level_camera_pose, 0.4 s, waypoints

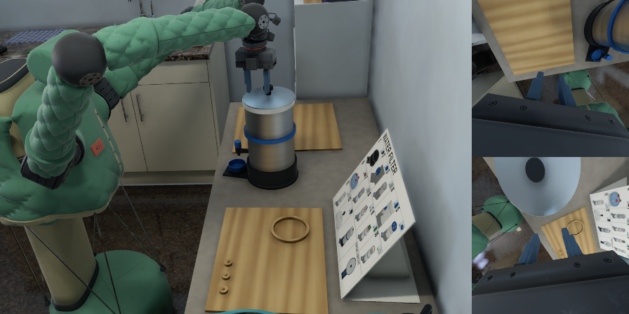R 16 599 1327, 0 100 0, 95 0 -32, 44. L 21 640 1708, 0 100 0, -49 0 -87, 28. Base. Camera 984, -4 53 85, 100 8 0
R504650582500600500595500468044 L505660677500600500451500413028 B500500500

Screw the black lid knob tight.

R497649561500600500595500468044
